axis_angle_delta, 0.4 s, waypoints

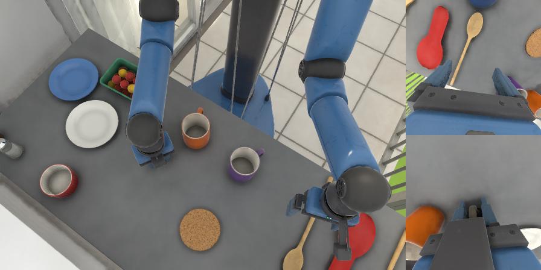R 521 -16 866, 0 0 -100, 79 -61 0, 36. L 496 397 981, 9 1 -100, 18 -98 0, 94. Base. Camera 675 207 1680, -32 -17 -93, -46 89 0

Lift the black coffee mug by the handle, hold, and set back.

right position: 0.2 0.2 3.5; gripper: 6.2
left position: 0.0 0.0 0.0
base: 0.0 0.0 0.0
